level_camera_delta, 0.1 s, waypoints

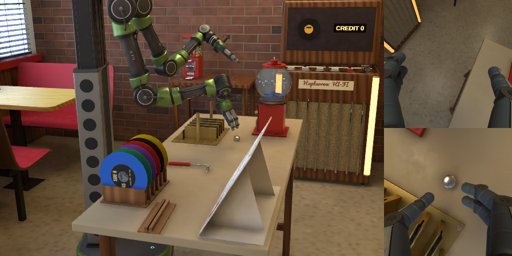R 179 607 2091, 32 94 11, 32 0 -95, 42, tips 0 -30 145, 12 29 147, -12 29 147. L 241 378 2675, 74 67 8, 11 0 -99, 126, tips 0 74 145, 12 -72 147, -12 -72 147. Base. Camera 690, 0 28 96, 100 2 0

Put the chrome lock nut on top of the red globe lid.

R509526500500500500501t500500500i500501500m500501500 L501500500t500500500i500500500m500500500 B500500499
